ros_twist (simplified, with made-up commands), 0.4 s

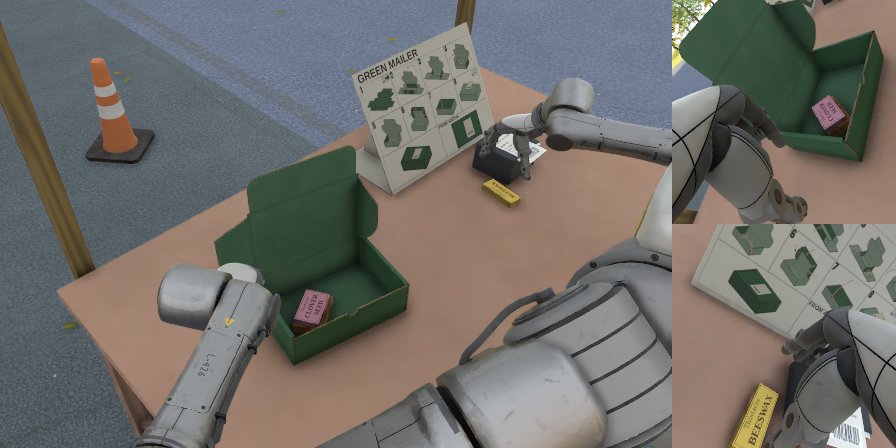R 576 -497 107, 0 1 -100, 99 -14 0, 104, tips 9 -10 133, 25 110 136, 6 112 135, -11 114 132. L 568 238 172, 10 -4 -99, -54 84 -9, 39, tips 12 -13 134, 16 -89 136, 7 -47 80, -11 -44 71. Base. Camera 24 559 938, 54 -51 -67, -69 -73 0

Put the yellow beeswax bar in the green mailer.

right_twist: {linear: {x: 0.000, y: -0.003, z: -0.072}, angular: {x: 0.00, y: 0.00, z: 0.00}}
right_gripper: {position: 0.104}
right_thumb: {thumb_x: 0.000, thumb_y: 0.000, thumb_z: 0.000}
right_index: {index_x: 0.000, index_y: 0.000, index_z: 0.000}
right_middle: {middle_x: 0.000, middle_y: 0.000, middle_z: 0.000}
right_ring: {ring_x: 0.000, ring_y: 0.000, ring_z: 0.000}
left_twist: {linear: {x: 0.000, y: 0.000, z: 0.000}, angular: {x: 0.00, y: 0.00, z: 0.00}}
left_gripper: {position: 0.039}
left_thumb: {thumb_x: 0.000, thumb_y: 0.000, thumb_z: 0.000}
left_index: {index_x: 0.000, index_y: 0.000, index_z: 0.000}
left_middle: {middle_x: 0.000, middle_y: 0.000, middle_z: 0.000}
left_ring: {ring_x: 0.000, ring_y: 0.000, ring_z: 0.000}
cmd_vel: {linear: {x: 0.000, y: 0.000}, angular: {z: 0.000}}
